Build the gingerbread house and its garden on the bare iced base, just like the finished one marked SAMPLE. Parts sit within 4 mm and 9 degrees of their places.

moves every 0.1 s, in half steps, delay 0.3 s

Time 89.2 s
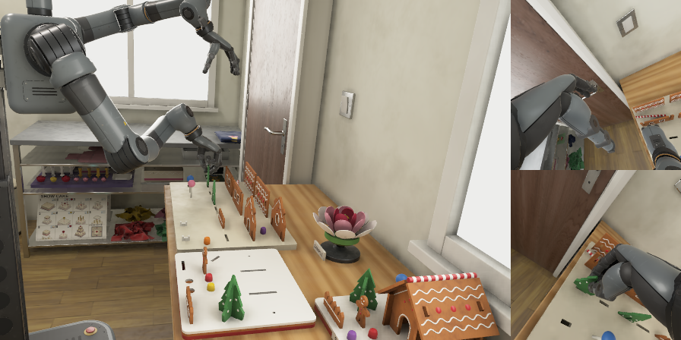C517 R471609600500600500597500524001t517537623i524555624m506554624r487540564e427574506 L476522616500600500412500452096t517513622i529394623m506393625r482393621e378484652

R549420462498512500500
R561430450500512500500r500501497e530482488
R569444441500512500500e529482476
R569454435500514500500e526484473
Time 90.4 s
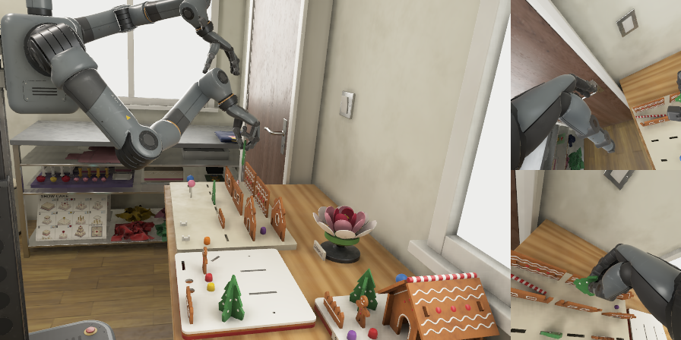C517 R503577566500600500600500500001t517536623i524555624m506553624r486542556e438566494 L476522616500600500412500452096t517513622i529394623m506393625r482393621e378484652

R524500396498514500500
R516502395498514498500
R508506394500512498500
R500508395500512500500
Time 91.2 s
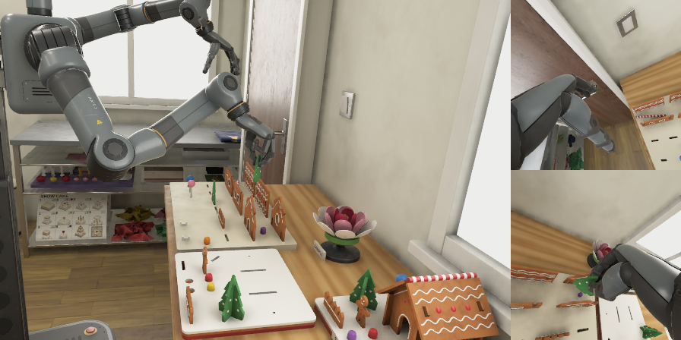C517 R514577518502600499598498479001t517536623i524555624m506553624r486542556e430567469 L476522615500600500412500452096t517513622i529394623m506393625r482393621e378484652

R463524402500514500500
R460528406498512500500
R458534410498512500500
R455542415500514500500
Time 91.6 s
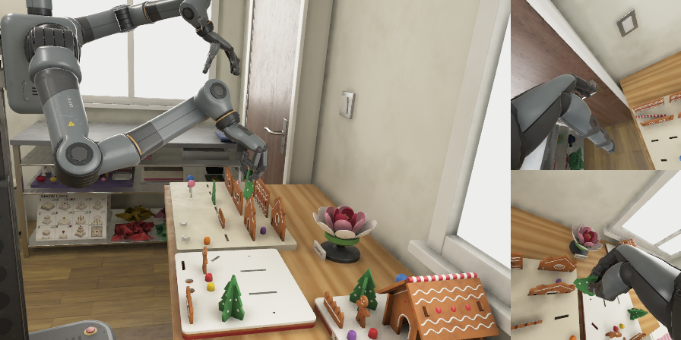C517 R508581496502600499595498469001t517536623i524555624m506553624r486542556e417567457 L476522615500600500412500452096t517513622i529394623m506393625r482393621e378484652

R456556423500514500500
R458564434498512500500e422496483
R472566454498508500500e443496490
R483560476500506500500
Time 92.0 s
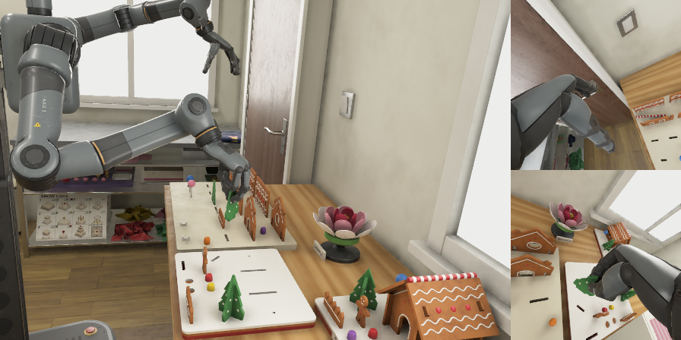C517 R498589476502600498591497460001t517536623i524555624m506553624r486542556e399568450 L476522615500600500412500452096t517513622i529394623m506393625r482393621e378484652

R493544491
R498528498
R500516500
R500512500
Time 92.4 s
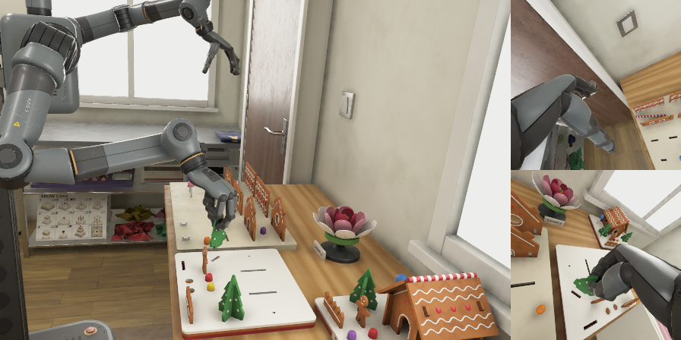C517 R493601468502600498589497455001t517536623i524555624m506553624r486542556e386568448 L475522615500600500412500452096t517513622i529394623m506393625r482393621e378484652

Rt499508498r500501500
hold
hold
hold
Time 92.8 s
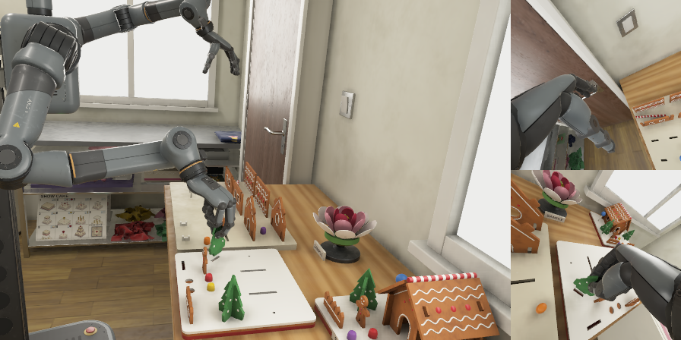C517 R493606467502600498589497454001t517536623i524555624m506553624r486542556e385568449 L475522615500600500412500452096t517513622i529394623m506393625r482393621e378484652

hold
R500502502498502502500
R500506502496502503500
R498508502495502505500t501509497i500496499
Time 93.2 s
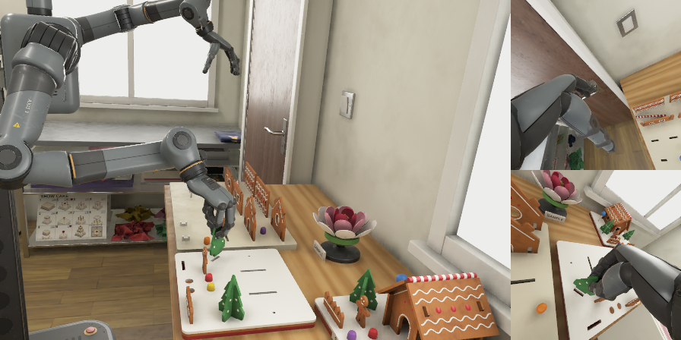C517 R493606467502600498589497454001t516536623i524554624m506553625r486543556e385568449 L476522615500600500412500452096t517513622i529394623m506393625r482393621e378484652

R498508502
R500508502498500502500
R500508500
R500508500
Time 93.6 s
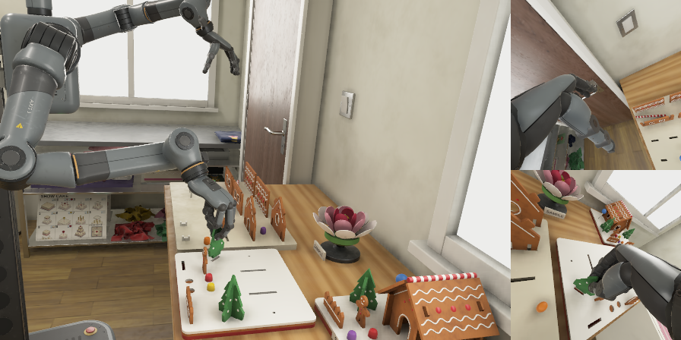C517 R492608467500600495588498453001t516536623i524554624m506553625r486543556e386569449 L476522615500600500412500452096t517513622i529394623m506393625r482393621e378484652

R500510500
R500508500
R500508500
R500508500
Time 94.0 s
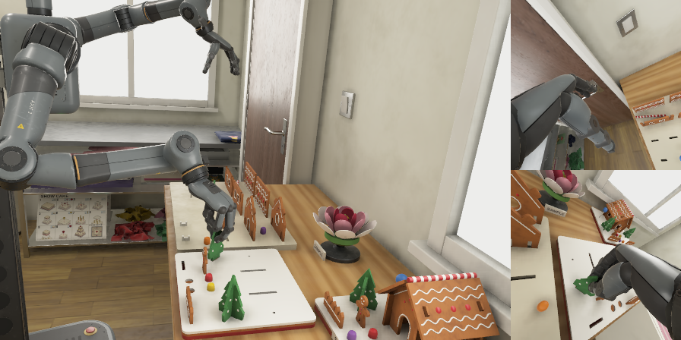C517 R492610468499600494588498453001t516537623i524555624m506553625r486543556e386569450 L475522615500600500412500452096t517513622i529394623m506393625r482393621e378484652

R498508500
hold
R500502500
hold
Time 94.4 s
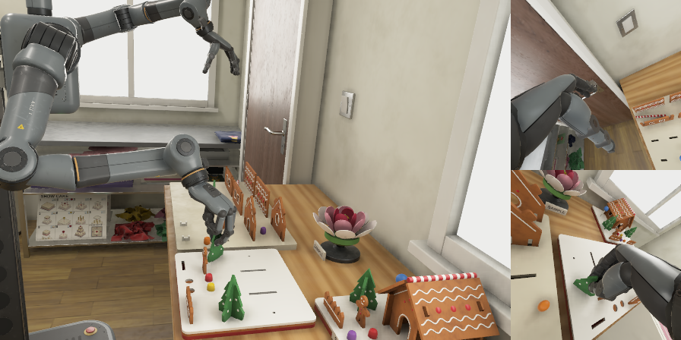C517 R492611467499600494588498453001t516537623i524555624m506553625r486543556e386569450 L476522615500600500412500452096t517513622i529394623m506393625r482393621e378484652

hold
R500502500
Rt500504499i500498499m500497499
R500500500t500500501i500500501m500499500
R500498500t500499500i500501500m500501500
R500498500t500499500i500502500m500502500
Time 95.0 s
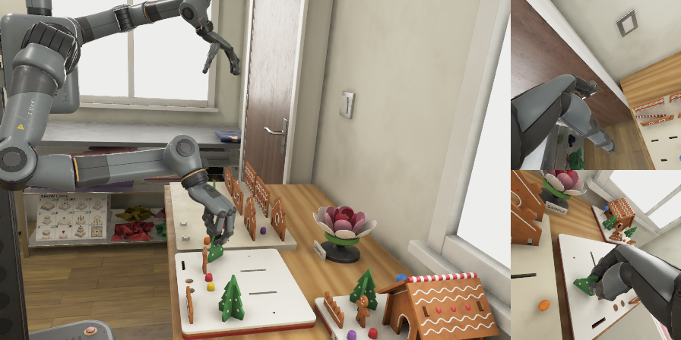C517 R492612467499600494588498453001t516537623i524554624m506553625r486543556e386570450 L475522615500600500412500452096t517513622i529394623m506393625r482393621e378484652

R500498500t500498499i500503499m500503499
Rt500497500i500503500m500503500
Rt500493500i501508500m500509500r500498504
Rt501495500r500497506
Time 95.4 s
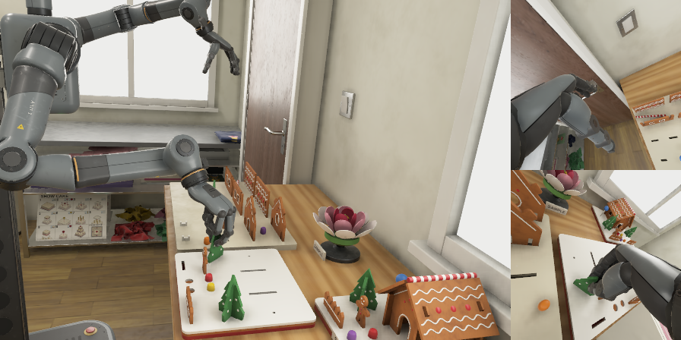C517 R492612467499600494588498453004t516535624i524556625m506555625r486543556e386570450 L476522615500600500412500452096t517513622i529394623m506393625r482393621e378484652

Rm500506500r500497507
Rr500499506
Ri500501500r500500504
Rr500500503
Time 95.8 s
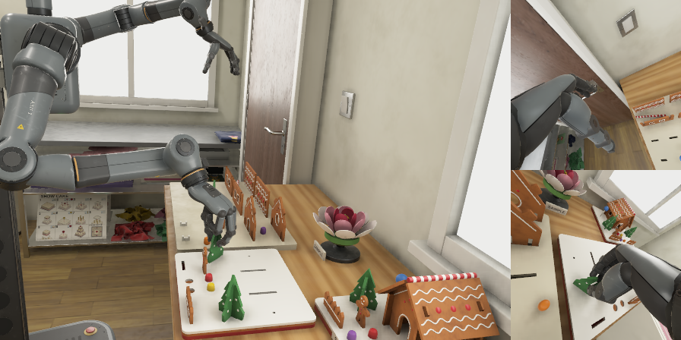C517 R492611468499600494588498453014t516530623i525561624m506561625r487542558e386570450 L475522615500600500412500452096t517513622i529394623m506393625r482393621e378484652

R500492500
R500480500r500500501
R505462507500498500500
R513444520502494500500e526492489
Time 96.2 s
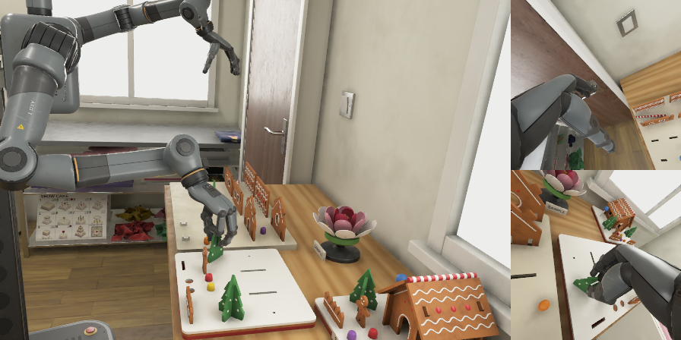C517 R492611467499600494588498453020t517529623i525565624m506565625r487540566e386570450 L476522615500600500412500452096t517513622i529394623m506393625r482393621e378484652

R525440540502488500500
R538444562500484500500
R548456581500480500500
R548468593502478502500
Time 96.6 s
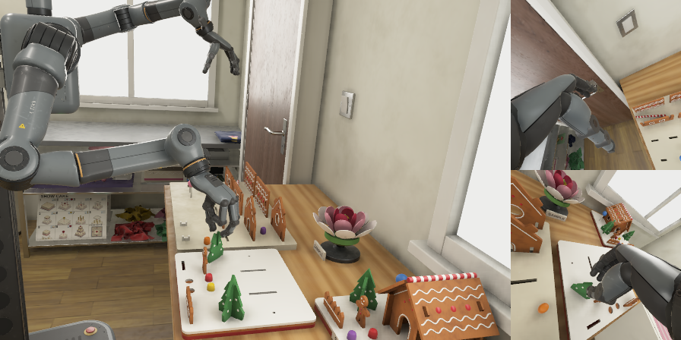C517 R494604469499600495589498455020t517528623i525565624m506565625r487540567e389569449 L475522615500600500412500452096t517513622i529394623m506393625r482393621e378484652

R541478598502480502500
R533484601502480500500
R522490604502480498500e556502536
R514496607502480498500e548502537
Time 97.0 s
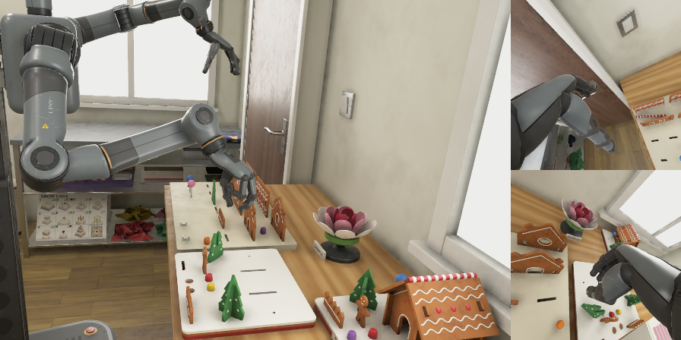C517 R502594483500600495594499466020t517528623i525565624m506565625r487540567e404569453 L475522615500600500412500452096t517513622i529394623m506393625r482393621e378484652

R502500607502480500500e539504540
R490502606504478501500
R476504604502478500500
R464506602502480500500
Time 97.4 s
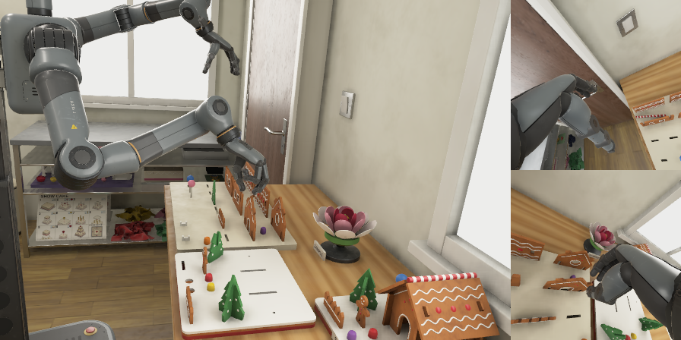C517 R509592509500600496599499483020t517528623i525565624m506565625r487540567e417570461 L475522615500600500412500452096t517513622i529394623m506393625r482393621e378484652

R455508597502480500500
R445510592502480500500
R436512586504480501500e495510522
R431514581504478501500
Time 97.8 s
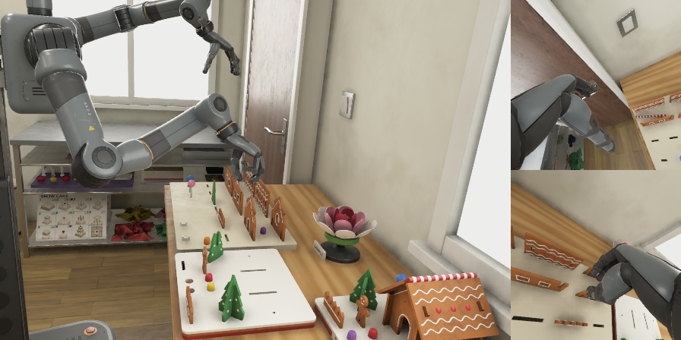C517 R505593532500600497600500499020t517528623i525565624m506565625r487540567e422572470 L476522615500600500412500452096t517513622i529394623m506393625r482393621e378484652

R430518571502480500500
R435522560502484500500
R448524543502488500500
R468524526
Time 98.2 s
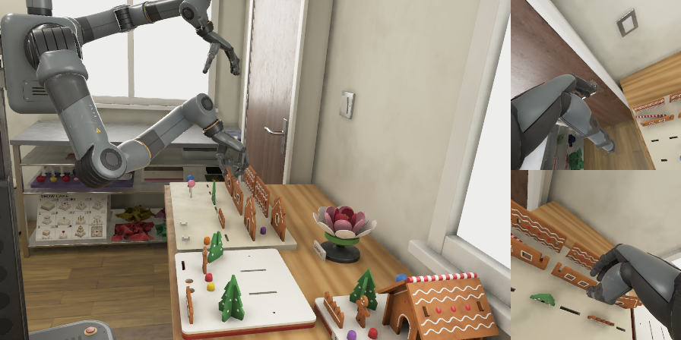C517 R492595552500600499599500515020t517528623i525565624m506565625r487540567e421574475 L476522616500600500412500452096t517513622i529394623m506393625r482393621e378484652

R486518512
R496508503500498502500
hold
hold
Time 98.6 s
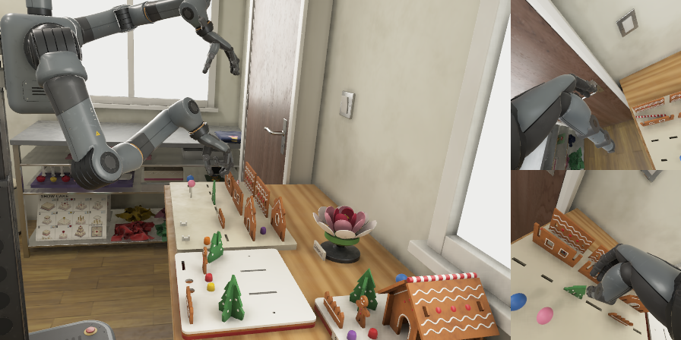C517 R481600562501600499597499523020t517528623i525565624m506565625r487540567e418576478 L475522616500600500412500452096t517513622i529394623m506393625r482393621e378484652

hold
hold
R500508500
R500520498t500502500i500498500m500497500
R500530498t500504500i500496500m500495500
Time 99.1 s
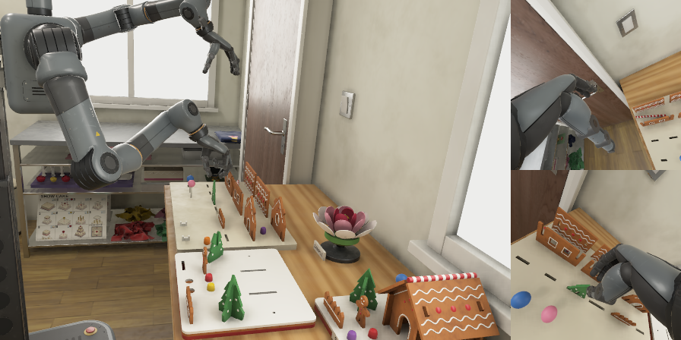C517 R481601562500600499597500524020t517528623i525565624m506565625r487540567e418577478 L476522615500600500412500452096t517513622i529394623m506393625r482393621e378484652

R500534500502500498500i500496500m500495500
R498530500t500503500i500496500m500495500
R498520500t500503500i500496500m500495500
R500508500t500503500i500496500m500495500
